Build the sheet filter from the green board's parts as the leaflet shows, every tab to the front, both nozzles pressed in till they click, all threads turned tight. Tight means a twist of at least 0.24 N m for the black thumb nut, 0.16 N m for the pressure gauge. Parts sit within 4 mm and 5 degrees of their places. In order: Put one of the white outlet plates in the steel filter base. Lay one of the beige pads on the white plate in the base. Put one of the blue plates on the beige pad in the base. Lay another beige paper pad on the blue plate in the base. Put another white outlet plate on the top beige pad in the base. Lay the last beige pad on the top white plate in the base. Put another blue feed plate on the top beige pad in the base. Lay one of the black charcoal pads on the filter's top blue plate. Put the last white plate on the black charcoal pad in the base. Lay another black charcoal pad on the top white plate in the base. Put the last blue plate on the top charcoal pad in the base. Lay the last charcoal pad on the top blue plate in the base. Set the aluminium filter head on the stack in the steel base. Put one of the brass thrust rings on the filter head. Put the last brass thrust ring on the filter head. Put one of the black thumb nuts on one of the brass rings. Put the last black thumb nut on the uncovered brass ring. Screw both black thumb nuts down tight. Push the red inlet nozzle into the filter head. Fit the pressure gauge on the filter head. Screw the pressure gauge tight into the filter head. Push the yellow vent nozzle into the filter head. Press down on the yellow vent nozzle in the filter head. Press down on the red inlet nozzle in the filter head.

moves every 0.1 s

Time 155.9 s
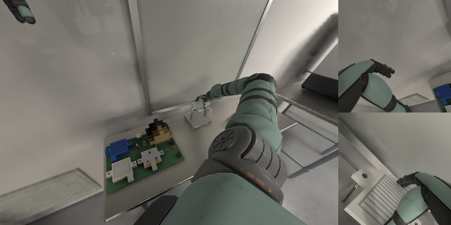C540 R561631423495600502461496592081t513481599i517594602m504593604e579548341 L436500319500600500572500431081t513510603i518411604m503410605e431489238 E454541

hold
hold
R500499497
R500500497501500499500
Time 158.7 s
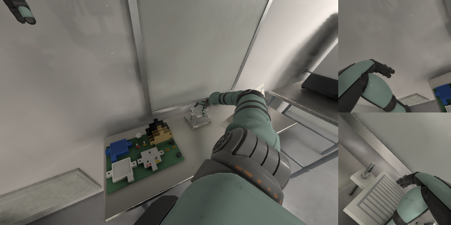C540 R561646423492600500460496592081t513481599i518593602m504593604e579565341 L436500319500600500572500431081t513510603i518411604m503410605e431489238 E454541

R500521498t498513504e494531497
R500521498e491531498
R499521499
R499519498
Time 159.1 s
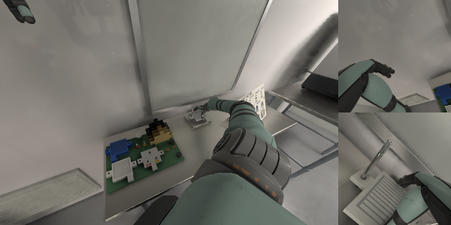C540 R561657423492600500460497592081t513480599i518593602m504593604e575577340 L436500319500600500572500431081t513510603i518411604m503410605e431489238 E454541

R499514498
R499508498
R500504498t498510503i499486504m500495501e492512498
R500501498t499503501i500496501m500498500
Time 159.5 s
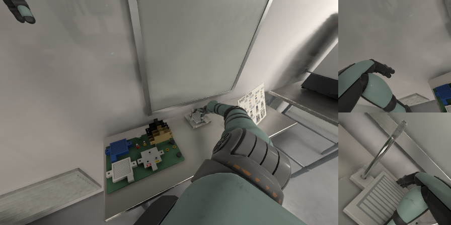C540 R561662424492600501460496592081t513480599i518593602m504593603e571583339 L436500319500600500572500431081t513510603i518411604m503410605e431489238 E454541

Rt500499500i500501500m500501500
Rt500498499i500501500m500501500
Rt500498498i500501499m500501499
Rt500498498i500502498m500502498
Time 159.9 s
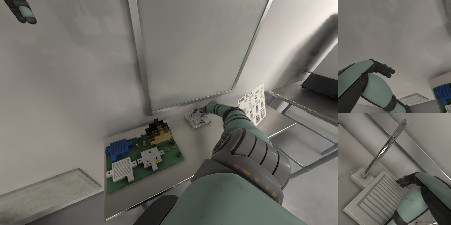C540 R561662424492600502460495592081t513478598i518596601m504594603e571584339 L437500319500600500572500431081t513510603i518411604m503410605e431489239 E454541

Rt500496496i500508494m500507495
Rt499493494i500512490m499511493
Rt499494494i500512488m499511493
Rt500499499i500506494m500506497 L500498497
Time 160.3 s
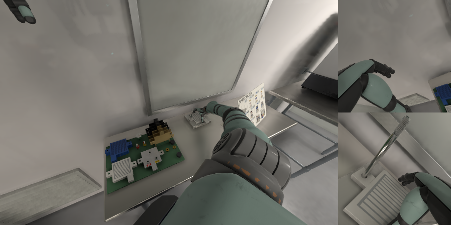C540 R561663423492600501460496592081t513472592i518605595m503604596e571584339 L436500319500600500572500431081t513510603i518411604m503410605e431489238 E454541

Ri500501499m500501499
Ri500498502
hold
Rt500501501
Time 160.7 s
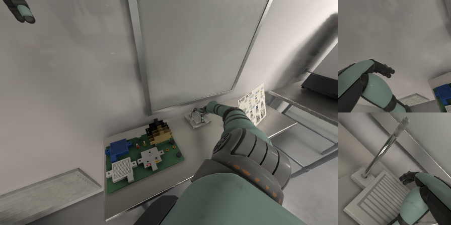C540 R561663423492600501460496592081t513473593i518605594m504605595e571584339 L436500319500600500572500431081t513510603i518411604m503410605e431489238 E454541

hold
R500497498
R500492498
R500485498
R500474498
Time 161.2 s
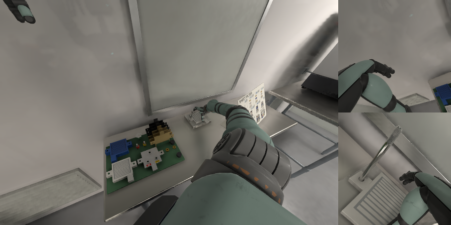C540 R561659423493600501460496592081t513474594i518605594m504605595e573581339 L436500319500600500572500431081t513510603i518411604m503410605e431489238 E454541

R500465497t500502501i500499501m500498502
R500461497t500507505i500493506m500492506
R500460498t500511507i500489508m500489508
R500461498t500510506i500488508m500488508
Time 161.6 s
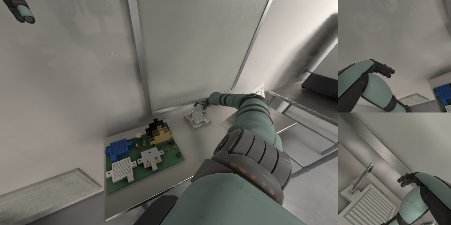C540 R561642423493600501460496592081t513481599i518598600m504597601e581567338 L436500319500600500572500431081t513510603i518411604m503410605e431489238 E454541

R498461498i500486507m500488505
R494460495498496500500t500504502i500486504m500487502
R488461490495491499500t500503502i500487503m500488501
R478469483491483498500t500505502i500491500m500489500
